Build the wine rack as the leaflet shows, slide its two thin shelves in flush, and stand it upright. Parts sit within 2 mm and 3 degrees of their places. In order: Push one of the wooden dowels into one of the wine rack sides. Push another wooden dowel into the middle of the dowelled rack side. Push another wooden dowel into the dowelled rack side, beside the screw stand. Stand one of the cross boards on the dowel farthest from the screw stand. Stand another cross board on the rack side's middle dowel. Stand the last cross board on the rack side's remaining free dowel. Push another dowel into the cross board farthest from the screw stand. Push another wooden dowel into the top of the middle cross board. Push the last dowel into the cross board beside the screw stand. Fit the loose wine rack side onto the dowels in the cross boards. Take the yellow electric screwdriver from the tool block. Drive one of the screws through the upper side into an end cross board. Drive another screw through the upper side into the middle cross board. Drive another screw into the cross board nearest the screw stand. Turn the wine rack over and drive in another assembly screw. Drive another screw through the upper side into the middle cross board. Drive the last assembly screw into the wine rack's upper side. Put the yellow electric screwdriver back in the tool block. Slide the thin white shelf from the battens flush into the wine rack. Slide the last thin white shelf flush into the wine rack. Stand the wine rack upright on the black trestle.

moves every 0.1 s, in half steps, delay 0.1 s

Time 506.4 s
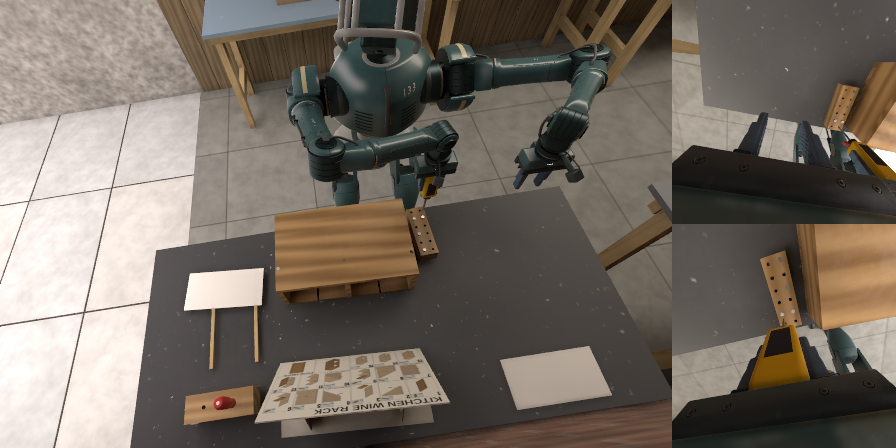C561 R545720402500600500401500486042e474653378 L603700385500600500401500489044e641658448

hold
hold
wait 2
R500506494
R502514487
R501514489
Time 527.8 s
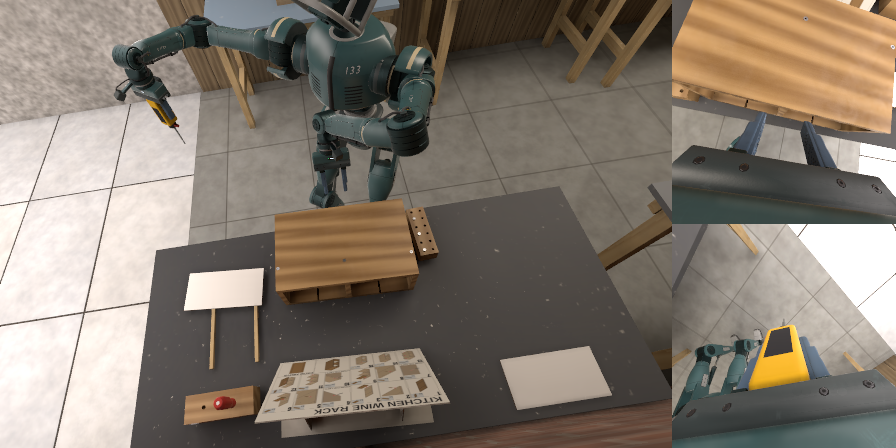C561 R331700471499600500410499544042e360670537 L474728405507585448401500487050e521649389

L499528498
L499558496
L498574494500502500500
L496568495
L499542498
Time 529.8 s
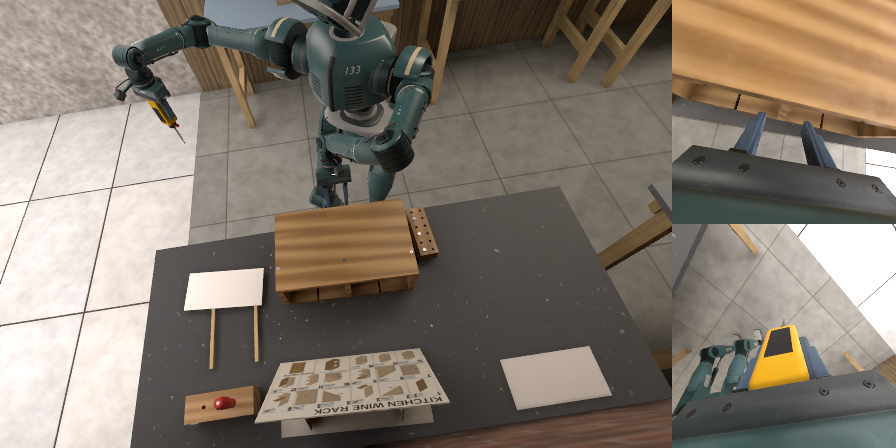C561 R331700471499600500410499544042e360670537 L474747403507579440401500489050e511663389

L506552468470502497500
L506542458477500499500
L506534452486500499500e512532495
L506522458492500499500e526530490
L505516469e525522492
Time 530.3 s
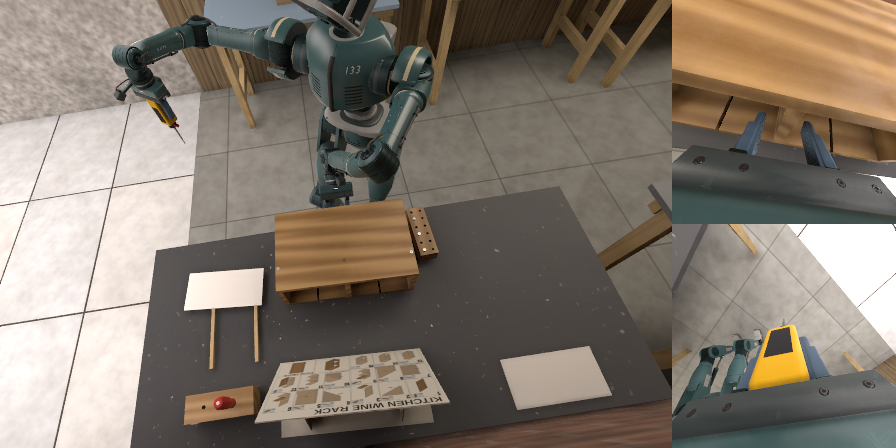C561 R331700471499600500410499544042e360670537 L475759393508564423400500490050e506676390

L501508483e509506498
Le500498500
hold
hold
L502498499500500500460
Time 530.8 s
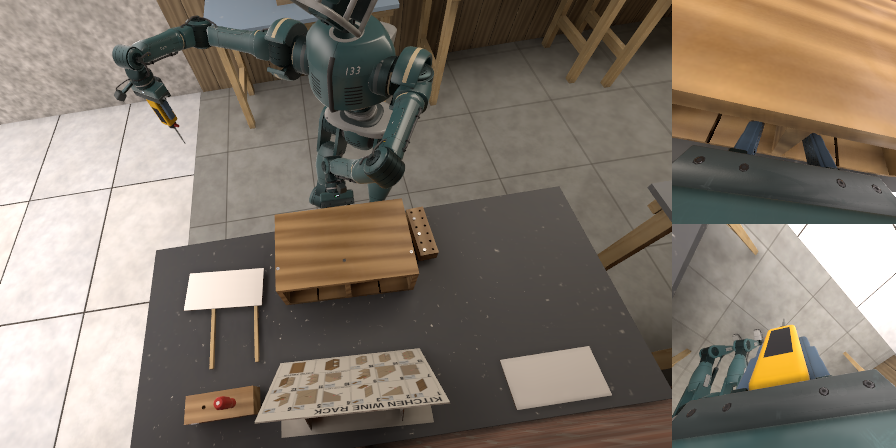C561 R331700471499600500410499544042e360671537 L475762389508562422400500490050e509678389

L503500500500500500460
L500500500500500500460
L500500500500500500466
hold
hold
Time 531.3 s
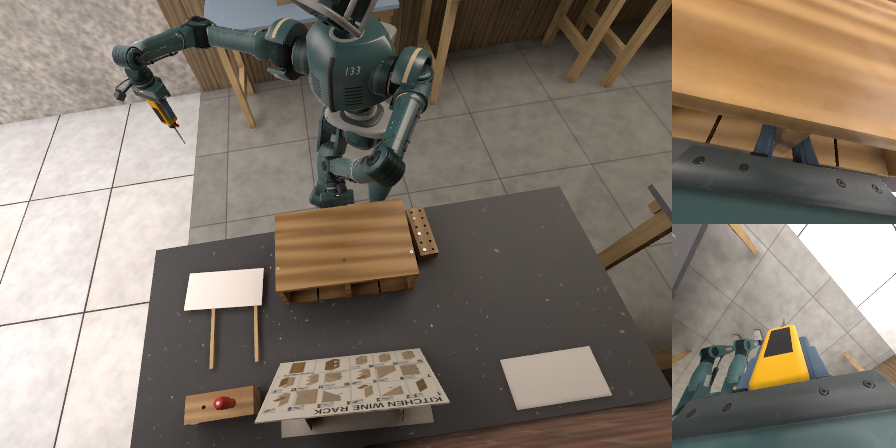C561 R331700471499600500410499544042e360671537 L475761389508562422400500490017e509678389

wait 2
L501490504503500500500
L501476507507500502500
L501450513515500502500
L499426517524498503500
L498408515527496503500
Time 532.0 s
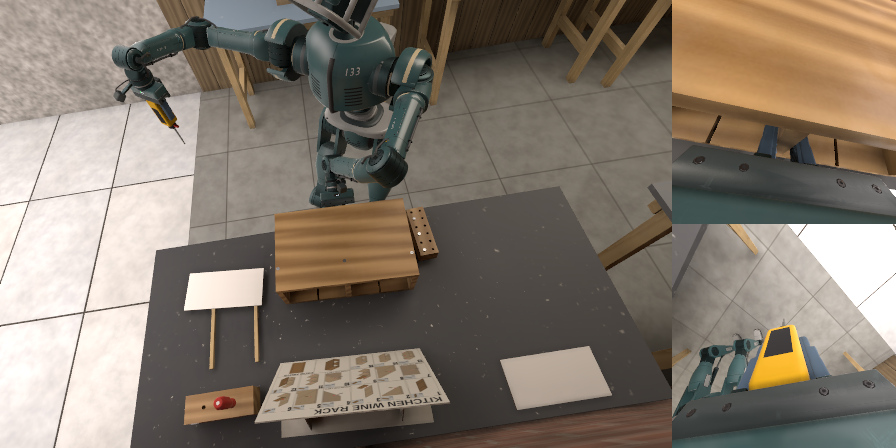C561 R331700471499600500410499544042e360671537 L476759389507566425400501491016e511675388

L498388513525498504500
L500382503525500504500e577422499
L500386494525502504500e579430505
L503398479528502505500e583446510
L504406468532500504500e580460512
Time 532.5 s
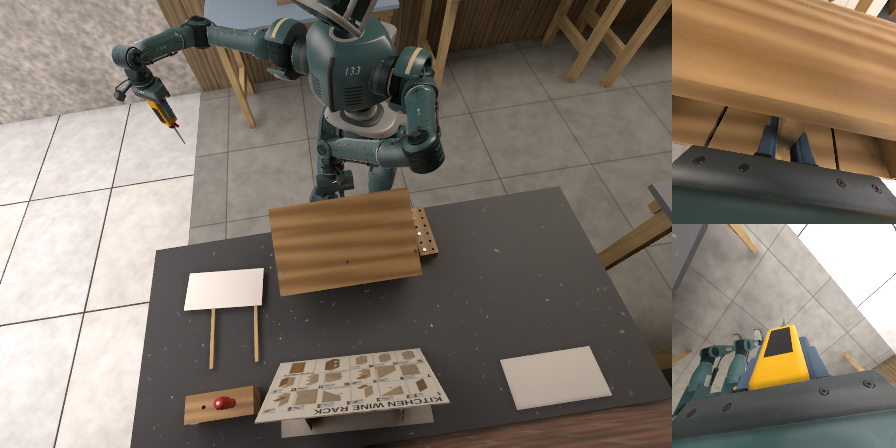C561 R331700471499600500410499544042e360670537 L476736391507587451401500487016e533658386

L506418455534500505500e570476513
L506432449530500503500e553490509
L507448441522500504500e532498506
L505478439518500503500e518502503
L505466439515498502500e507498502
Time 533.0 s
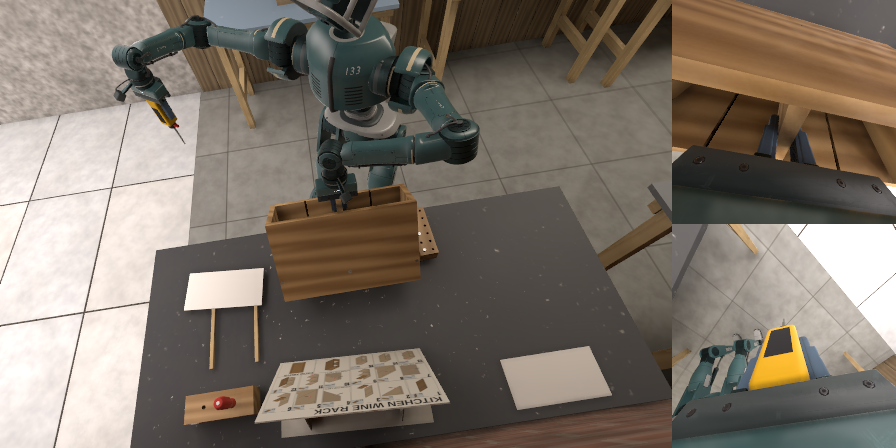C561 R331700471499600500410499544042e360670537 L478721379503598482401500486016e550655388

L501466441513494502500e496504498
L497462439510488502500e487500498
L494460447507486502500e476492497
L485456452501478502500e468488496
L476454460498468501500e463486498
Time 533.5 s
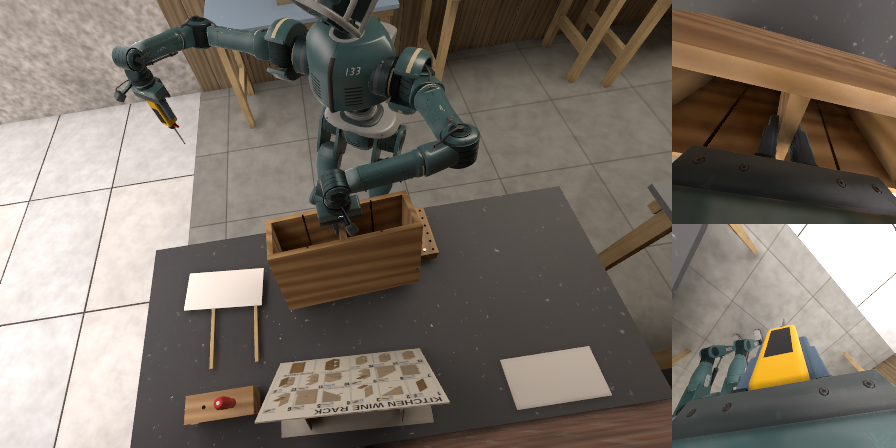C561 R331700471499600500410499544042e360670537 L479718363501600500402501479016e549657387

L466458471497458503500e462484499
L463462482494452502500e463482500
L462468490493452501500e460484500
L462468496497454500500e463486503
L462468496498456501500e456486501
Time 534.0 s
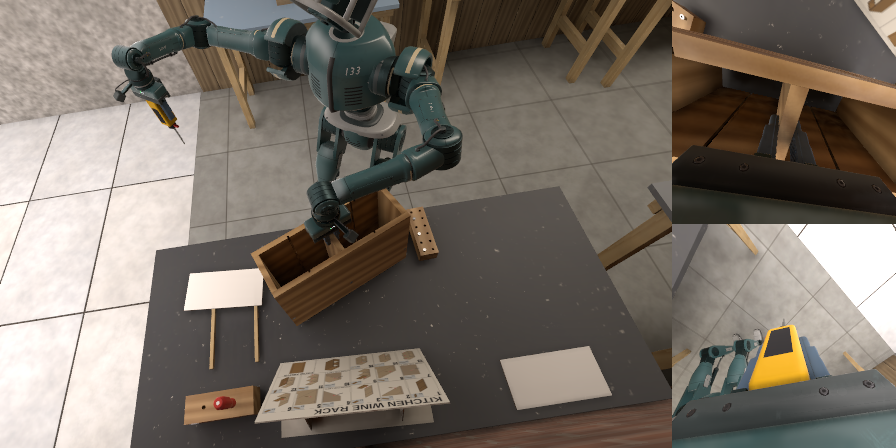C561 R331700471499600500410499544042e360670537 L471716355500600501417501444016e540656386

L462468496498454501500e457486503
L463468495496454501500e461486505
L463468495496454501500e460486506
L463468495497454500500e456488507
L463466495497454500500e456490507
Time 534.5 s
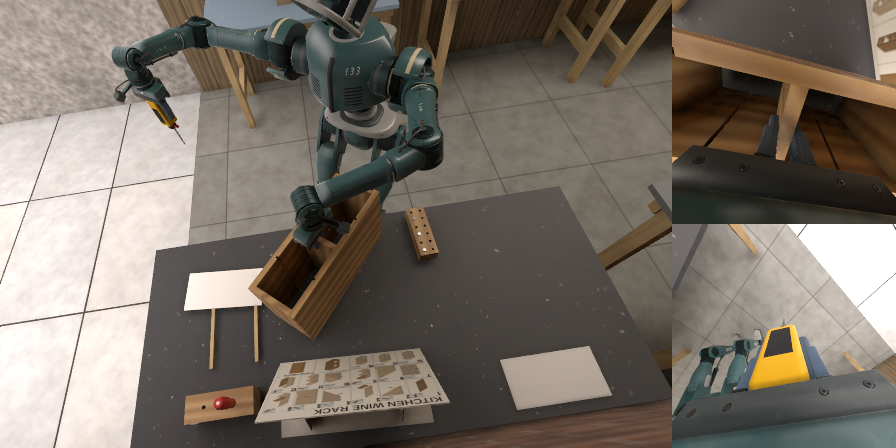C561 R331700471499600500410499544042e360670537 L462716353500600502449501414016e529656386

L465468493497454500500e454490508
L465468493497456500500e454490511
L465470493497454500500e452490512
L468468494499456498500e451494514
L479472494499462498500e465496512
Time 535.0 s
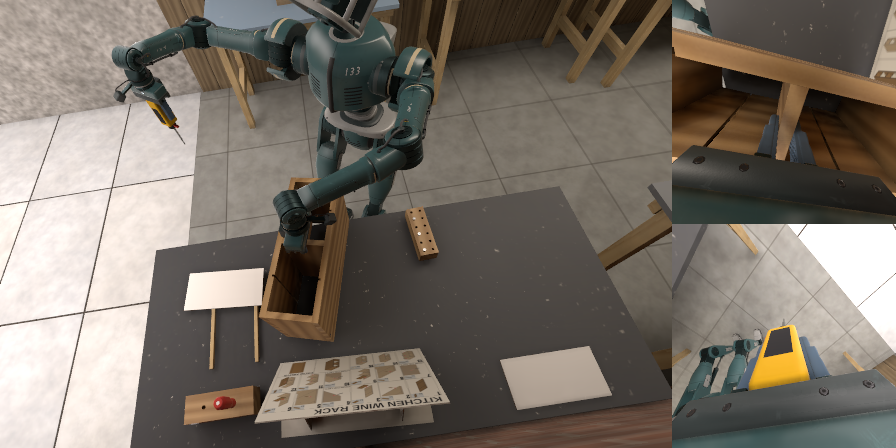C561 R331700471499600500410499544042e360670537 L452716351500600501491501400016e518657388

L493476498497472500500e483494505
L503476500497486500500e497490503
L505470503499496498500e495488504
L504466505e494486505
Le495486504
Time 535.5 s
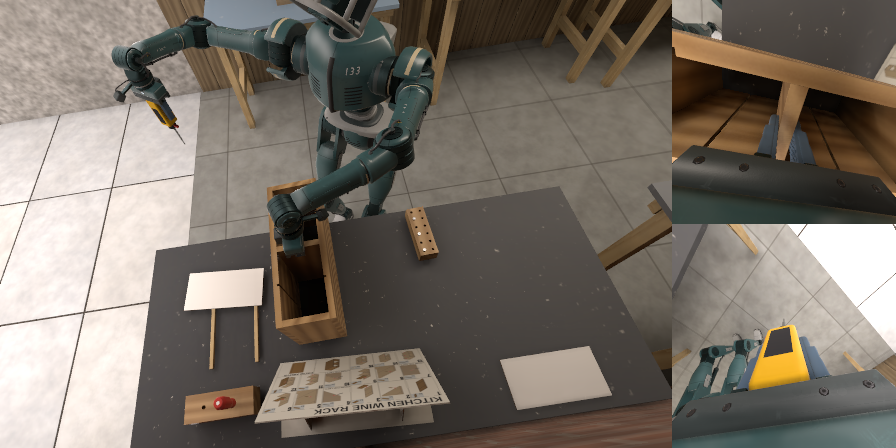C561 R331700471499600500410499544042e360670537 L450717349500600501514501401016e514658389

Le494488502
Le494488502
Le495488504
L507468505e503484503
L522472507e521482497
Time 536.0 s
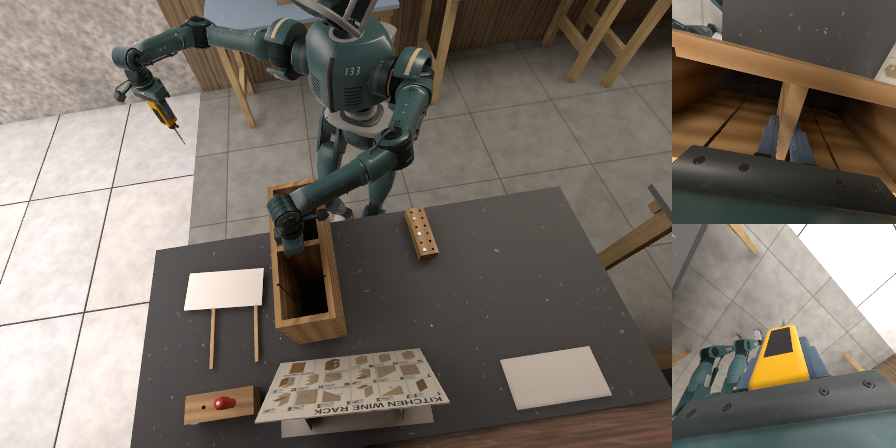C561 R331700471499600500410499544042e360670537 L450717349500600501514501401016e514658389

L538474510e543482494
L550476509498500501500e553482491
L552474508498500504500e560482493
L553472509499500508500e570482495
L553470512499498511500e575484498
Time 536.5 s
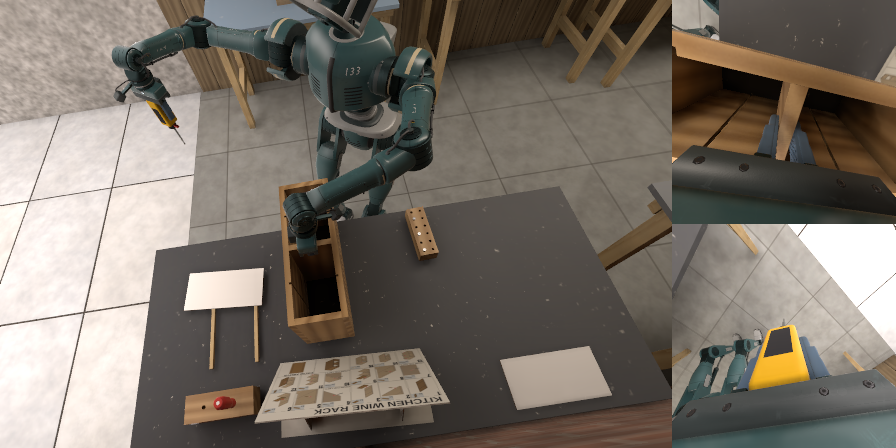C561 R331700471499600500410499544042e360670537 L459719350498600500513500401016e526657386

L557468514498500515500e586488501
L563470511497498518500e593494506
L569478512499498520500e601504512
L574488512499500523500e605510520
L580498512498500525500e617520530
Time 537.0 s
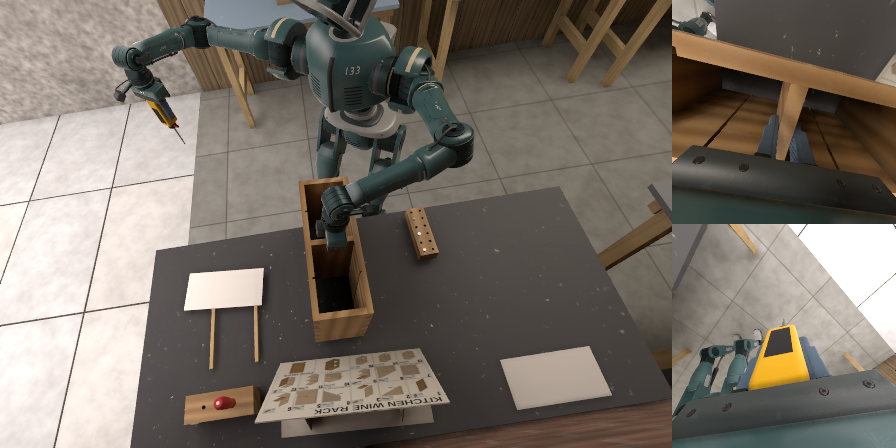C561 R331700471499600500410499544042e360670537 L473718353483599497514500401016e550657387

L587512511498498525500e617532539
L591530513499498523500e609540545
L591550513499498520500e599544552
L590570512500498518500e584546554
L587588511500498516500e573546556
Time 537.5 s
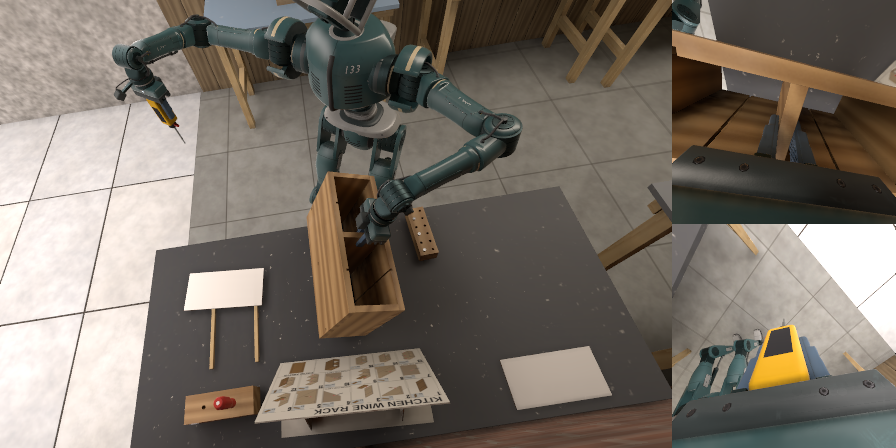C561 R331700472499600500410499544042e360670537 L492717355455589493514499401016e580664398

L580604510500498516500e560544554
L568616507500498516500e547540547
L556626507501498513500e529530533
R495504491 L492486491501500502500 B500500500
hold
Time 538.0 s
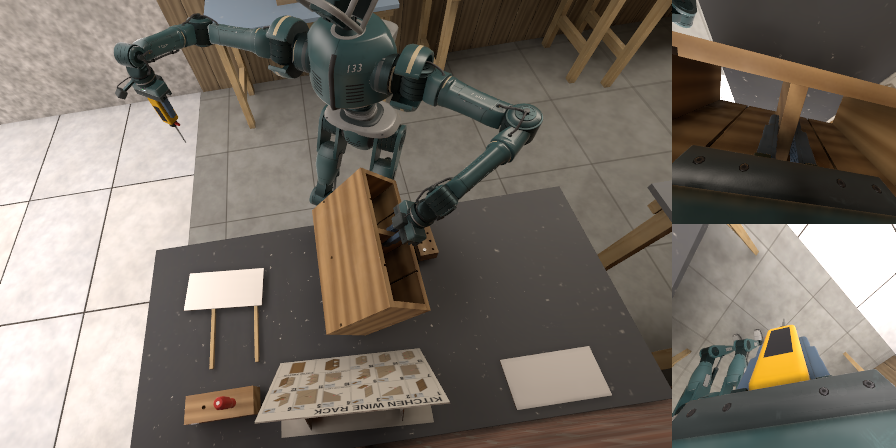C561 R332699472499600500410499544042e360670537 L508723358441581492514500401016e595671411

R502496496
hold
hold
hold
hold
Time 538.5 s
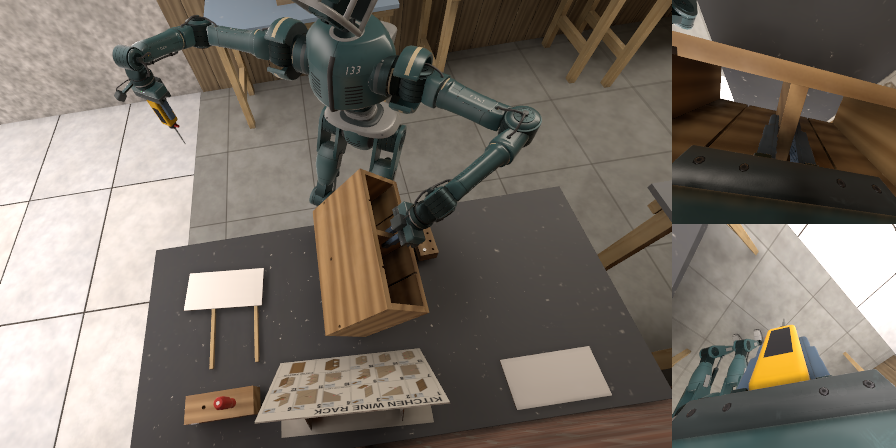C561 R331700471499600500410499544042e360670537 L508723357442581492513500401016e595671411

L511498504
L522504504
L539516505500496503500
L550524509
L559534510
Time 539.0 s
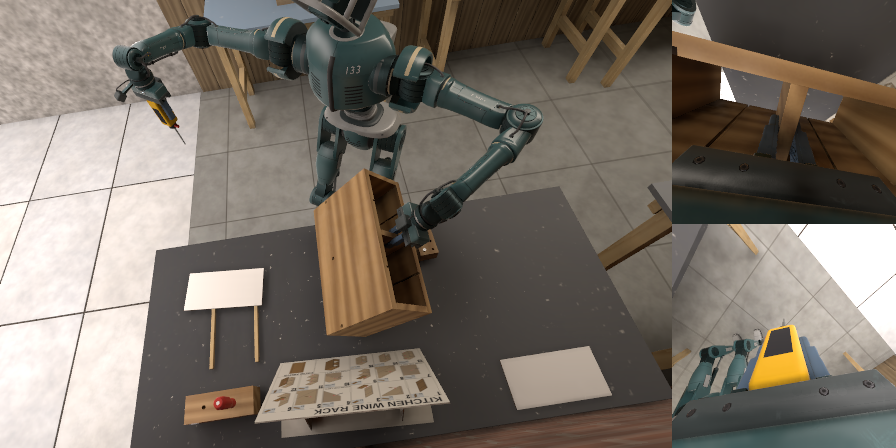C561 R331700471499600500410499544042e360670537 L511724357438578492513500401016e598673414

L559540510502494493500
L552544508
L545548509502494496500
L529550506501494502500
L511554504501494504500
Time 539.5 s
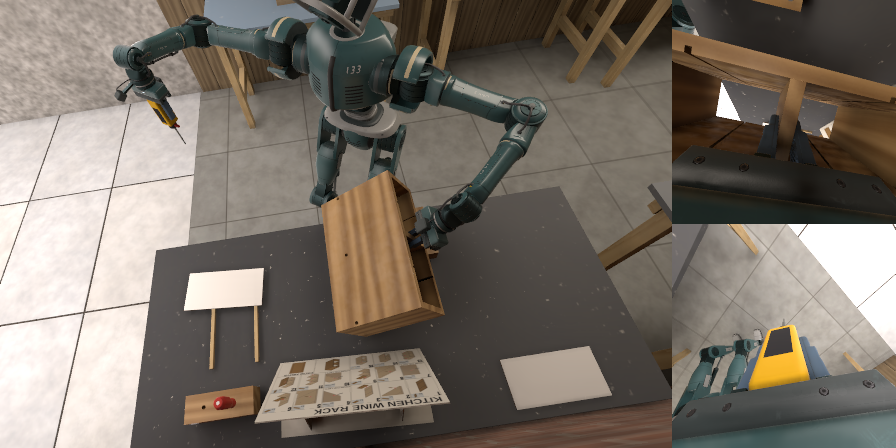C561 R331700471499600500410499544042e360670537 L524733359436577492513500401016e603675422

L485550498501496507500
L468542496501502510500
L458536497501504510500
L457536500501504510500
L470540502499504508500
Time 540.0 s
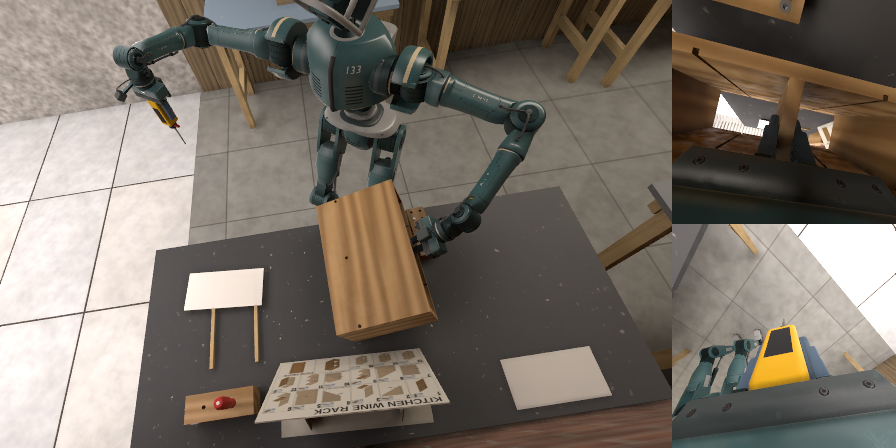C561 R331700471499600500410499544042e360670537 L522745358428568488516500401016e601676420

L484544503501504510500
L497542505499504508500
L500536506501502507500
L500530506501502504500
L497526505501502504500
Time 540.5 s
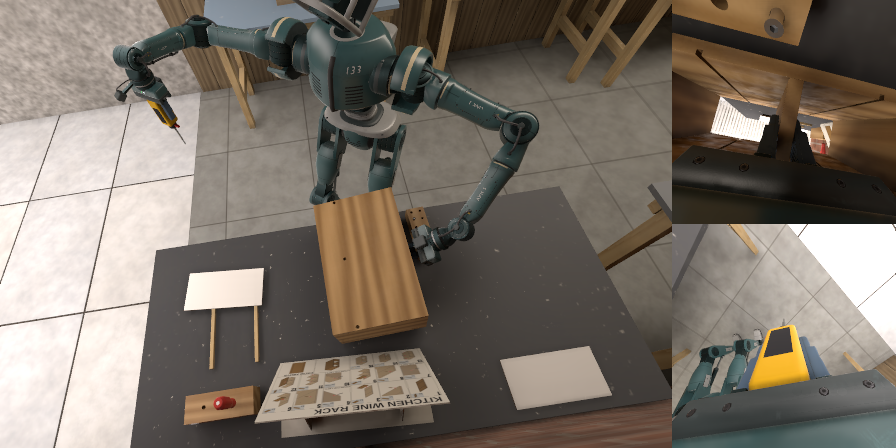C561 R331700471499600500410499544042e360670537 L520755358420559487516500401016e598679415

L497524505500502503500
L495520504501502502500
L494516502500502500500
L493514504502502499500
hold
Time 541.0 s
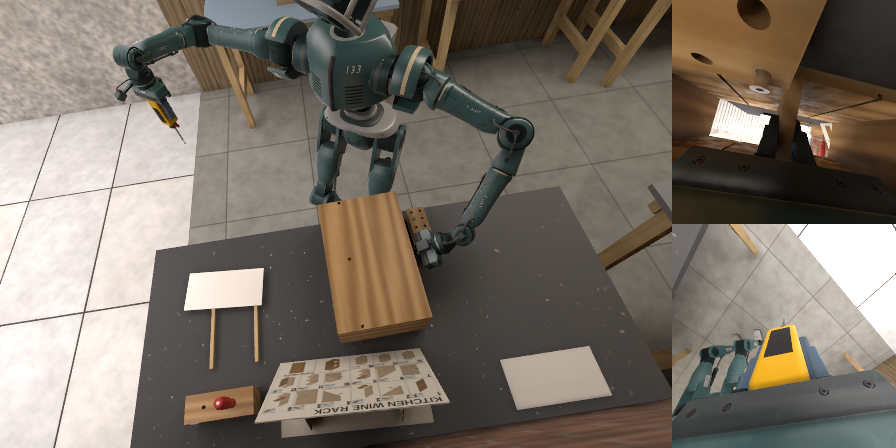C561 R331700471499600500410499544042e360670537 L521760358417554486516500401016e597682414

hold
hold
hold
L504490499500500500500
hold
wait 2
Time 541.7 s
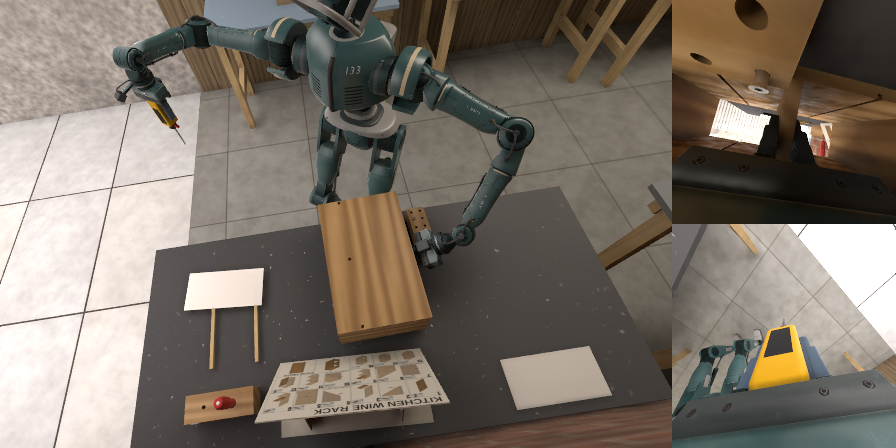C561 R331700471499600500410499544042e360670537 L521760358417554487516500401016e597682414

L504488502
hold
hold
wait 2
L501498502500500500514
hold
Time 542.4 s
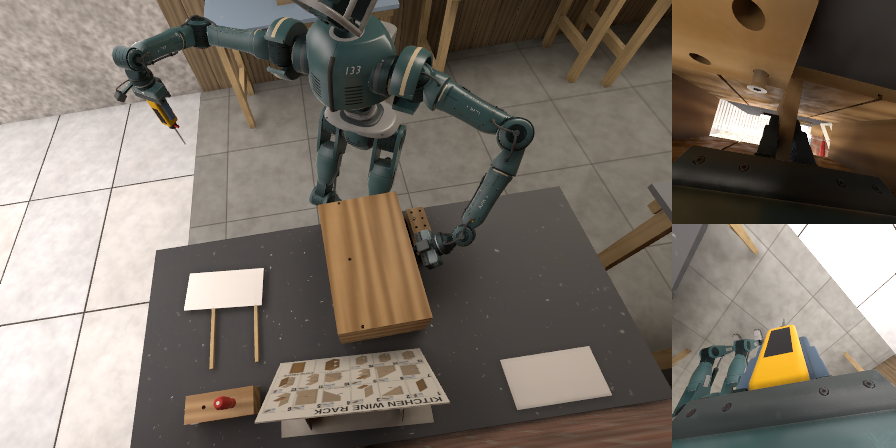C561 R331700471499600500410499544042e360670537 L521760358417554487516500401016e597682414

hold
hold
R510494494
R528486489
R554482477 L500502503500500500514
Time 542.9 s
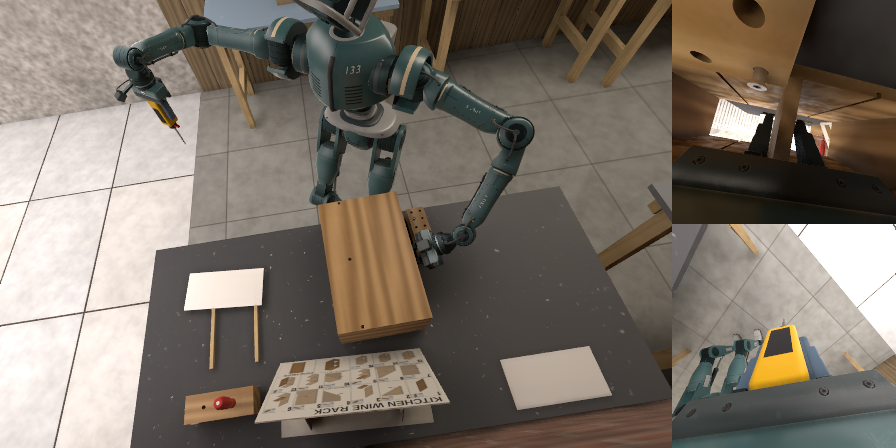C561 R332700471499600500410499544042e360670537 L521760358417554486516500401030e597682414

R582488463
R601494454 L500506503500500500514
R605496453 L498516504502502499500
R606496455 L505510506
R605496453 L524486506
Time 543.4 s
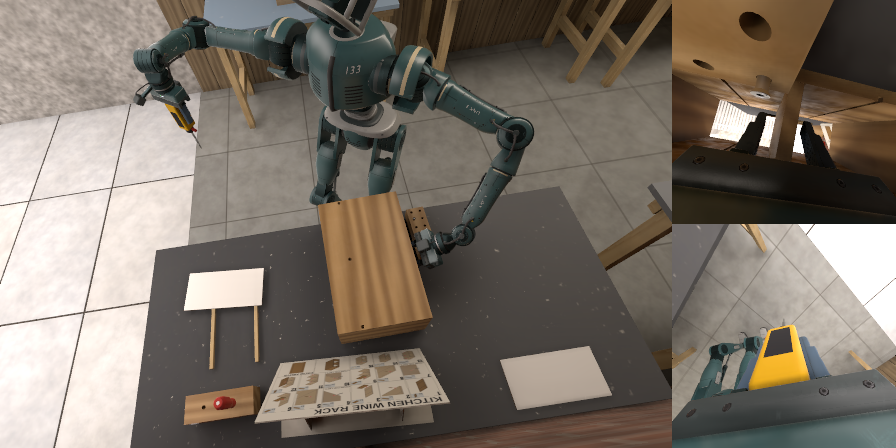C561 R352698462498600500410498544042e359669533 L521762358417554487516500401048e596682414

R605498453 L546458507
R606498455e494474441 L565438510
R606496455 L567430513499506498500
R605494453 L557430516495514497500
R605496453 L536438517489522494503
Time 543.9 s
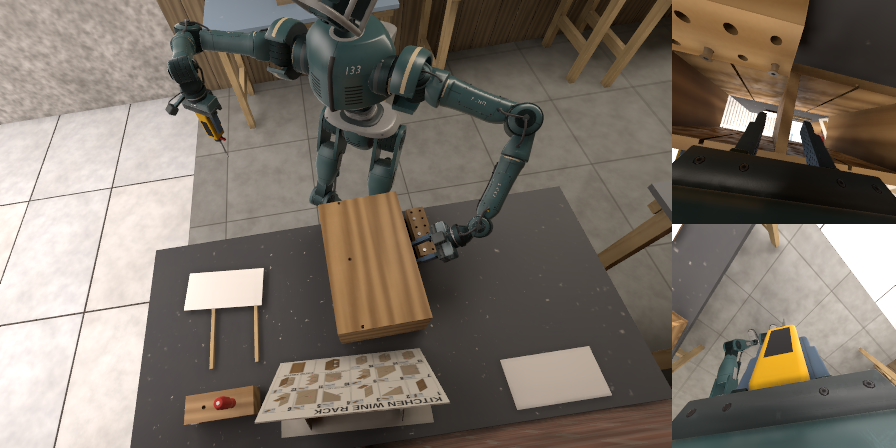C561 R380698450498600500410498544042e357664519 L533751361417555488514499401048e603677423

R602498453 L515454514486528491500
R605498453 L499464514484532488500
R605496453 L492468515482536486500
R605496453e530466404 L488466516480540486503
R604496452 L485464519476546484500
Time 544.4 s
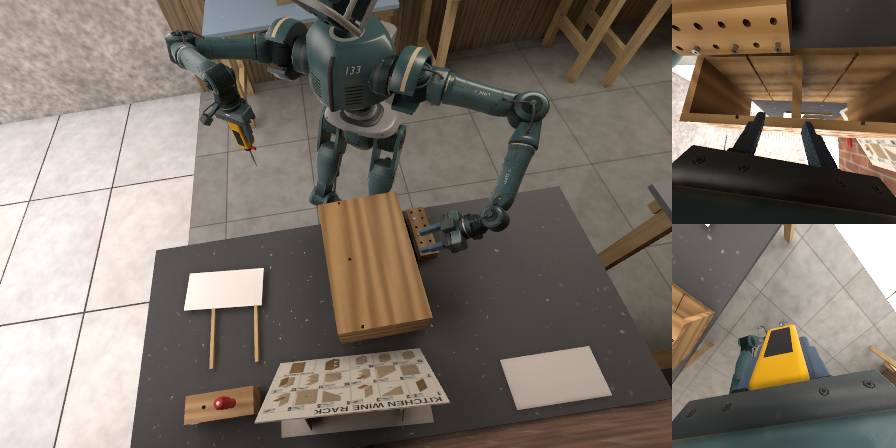C561 R407698439498600500410499544042e360657495 L537739364421561501488487402051e606674427

R604498452 L483462520473550481500
R604498454 L485460519473552481500
R604496454 L485460516473552481504
R604496454 L483460517473554481500
R605498453 L485460516474552480500
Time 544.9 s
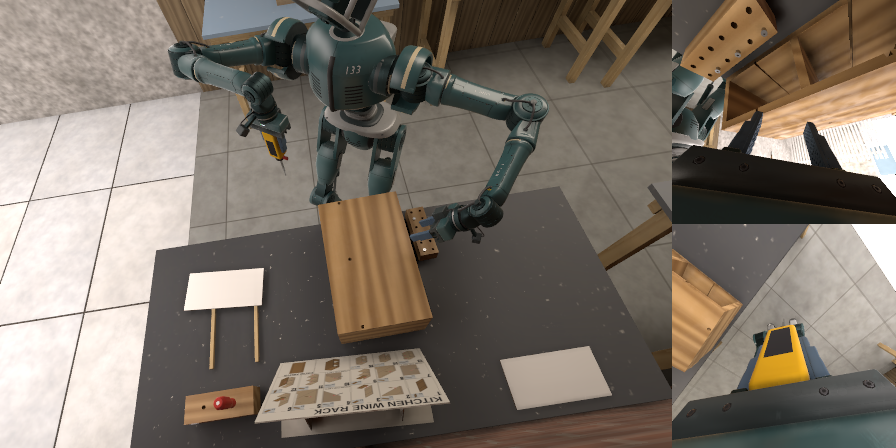C561 R434698427499600500410499544042e373651470 L533729369436575517445471422058e604674424

R602498453 L485460516474552480500
R602496453 L486460515474552483500
R602496453 L486458515474552483500
R593498458 L488460513473552481500
R574498467 L488460513473552481500
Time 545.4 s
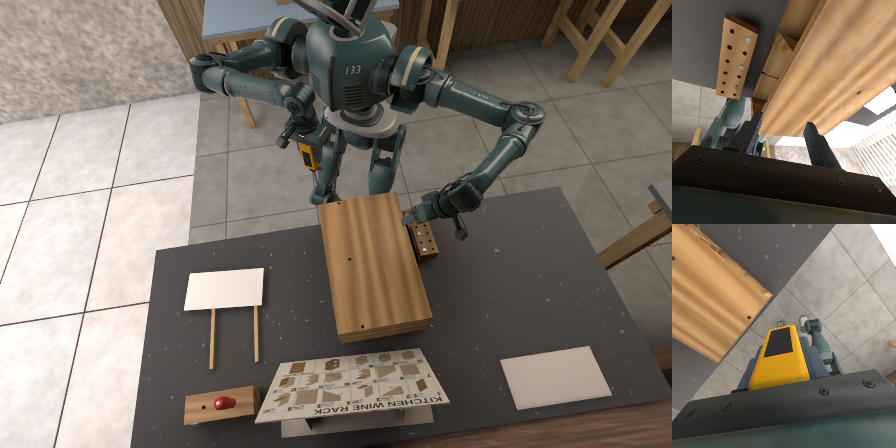C561 R461698415499600500410499544042e395648450 L529718373461589523412470464058e600674417

R547496478 L486458512473552481500
R519496489499502498500e517500493 L484458512474552480500e475482471
Re504492502 L484458509474552480500
L484456509473552481500
L487462509477546483500
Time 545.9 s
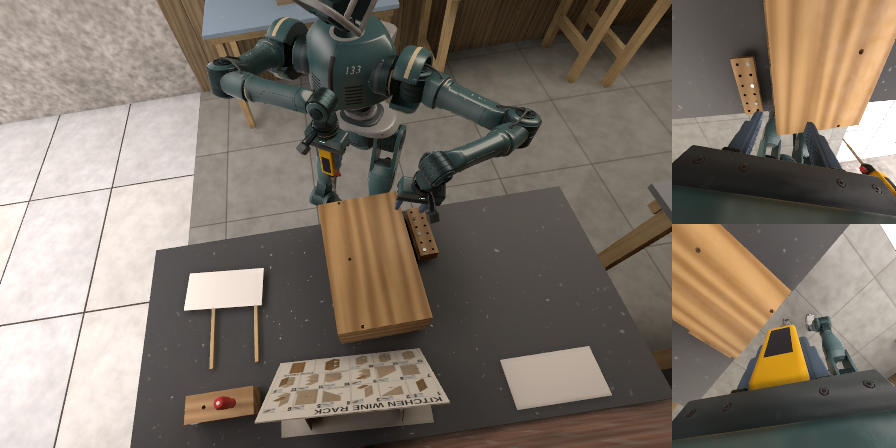C561 R473698410500600500411500545042e406647445 L525707375486598512402484515058e593671409

L490470506481536487500
R500498500 L493480504488524492500
L496490501
hold
L502500499500500500500
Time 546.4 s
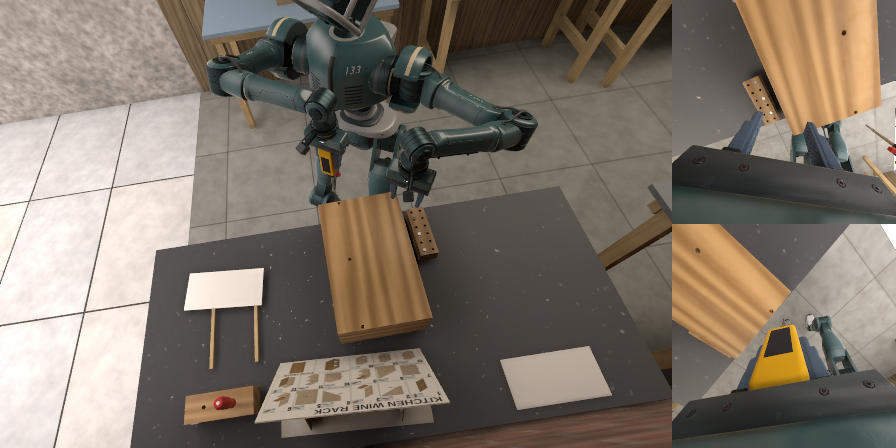C561 R472698410500600500411500545042e406646446 L523700377498600500410498544058e589668405

hold
hold
B502501503
B506503512
B513508526
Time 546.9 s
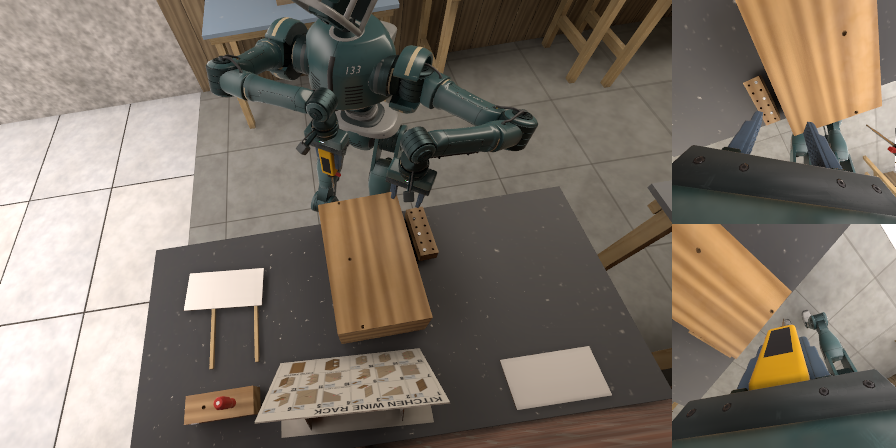C561 R473698410500600500410500544042e406646445 L523700376498600500410498543058e590668405

B520512540
B526517553
B531520563
B534523571
B536524576
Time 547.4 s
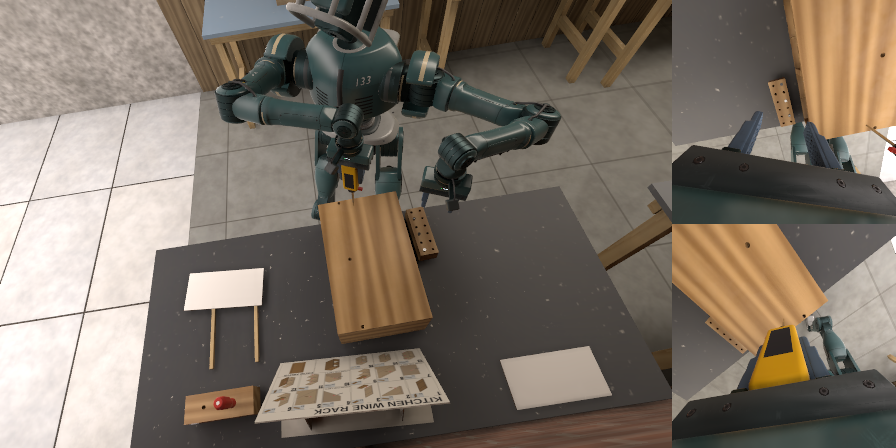C561 R488698396500600500405500530042e417646420 L543700370498600499404498529058e604668409

B537525578
B537525577
B536524574
B533522569
B528519560
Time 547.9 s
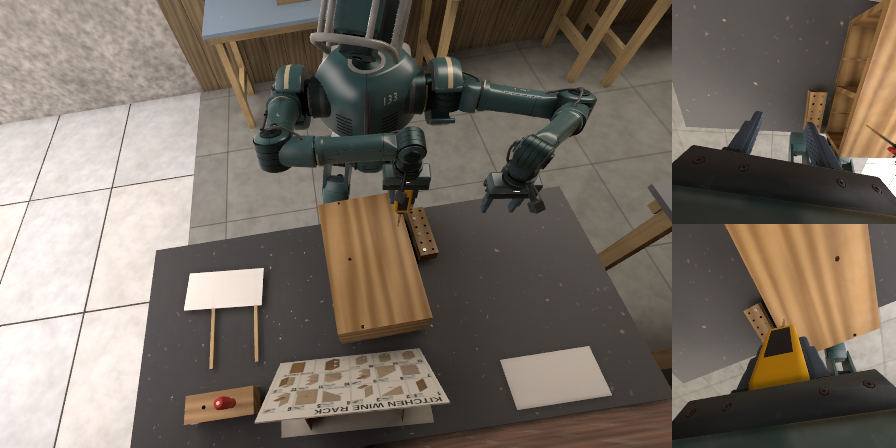C561 R524698375500600500400500500042e445646381 L584700367498600499400498499058e629668421

B523515549
L497498503 B518511537
B511506523
hold
hold
